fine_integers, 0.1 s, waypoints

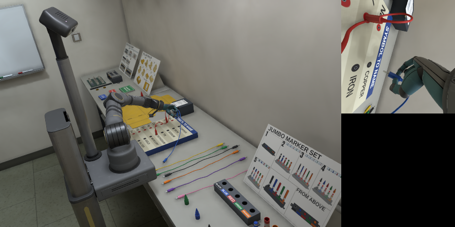R 505 357 121, 40 -70 -59, 87 49 0, 2, tips 16 28 91, 16 48 92, 6 38 52. Base. Camera -114 -1189 981, 31 84 -45, 90 -41 -14
50498,35732,12097,11382,19591,-5786,247,1572,2753,9053,1627,4750,9185,550,3771,5210,0,0,0

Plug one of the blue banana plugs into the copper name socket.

50489,35779,8814,11255,19592,-5728,0,1640,3472,8738,1697,4113,8856,549,3776,5293,1,3,1
